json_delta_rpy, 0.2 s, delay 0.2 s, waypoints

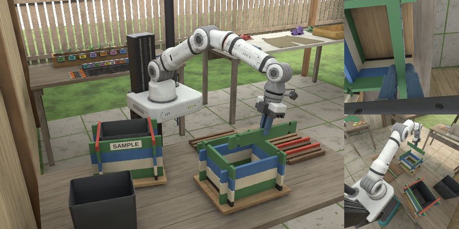R 757 14 307, -4 -19 -98, 98 -18 0, 11. Base. Camera 1488 -856 880, -77 49 -41, 55 83 -3

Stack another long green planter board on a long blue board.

{"arm": {"position": {"x": -2.0, "y": -8.7, "z": -9.2}, "rotation": {"roll": -0.1, "pitch": 0.1, "yaw": -0.3}, "grip": 0.00}, "base": {"forward": -0.2, "left": 0.0, "turn_left": 0.0}}
